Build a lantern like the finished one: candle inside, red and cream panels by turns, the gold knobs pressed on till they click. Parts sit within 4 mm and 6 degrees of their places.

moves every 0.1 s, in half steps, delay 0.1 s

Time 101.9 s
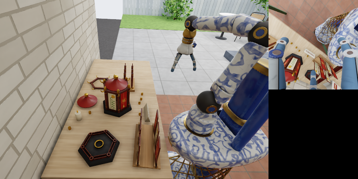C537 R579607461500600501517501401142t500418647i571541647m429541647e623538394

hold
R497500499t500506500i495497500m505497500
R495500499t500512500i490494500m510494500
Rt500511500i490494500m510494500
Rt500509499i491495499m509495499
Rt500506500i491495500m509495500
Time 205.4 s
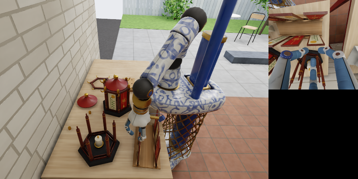C537 R512642355499600500442500418032t500477646i521512647m479512647e558532404

R508510493
R503504498
hold
hold
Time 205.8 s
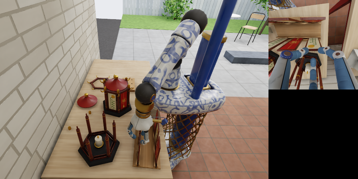C537 R514643354500600500443500418032t500477646i521512647m479512647e558533403

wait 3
R504512500500498500500i498499499m502499499
R510526497t500505499i493496497m508496497
R508532498503498501500t500501500i498499499m502499499
R503528501t500505498i493496497m506496497
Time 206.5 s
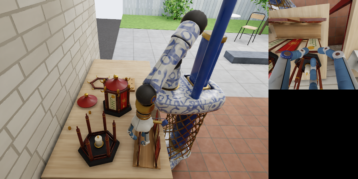C537 R515647354500600500444500417024t500479646i517510645m483510645e558535401

R501518502t500499501i502501502m497501502
hold
R498500501i504502502
hold
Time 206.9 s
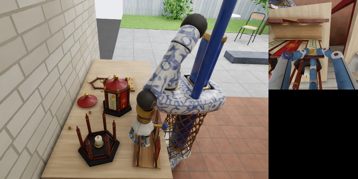C537 R515650354500600501444500417026t500479646i518510646m482510647e558536400

Rt500503500i498499500m503499500
Rt500505500i496498500m505497500
Rt500505500
Rt500505500i496497500m505497500
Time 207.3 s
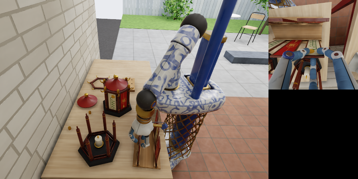C537 R515650354500600501444500417023t500481647i517510647m483510647e558536400

Rt500505500i496497500m505497500
Rt500505500i495497500m505497500
Rt500505500i495498500m505497500
Rt500500499i495497500m501499499
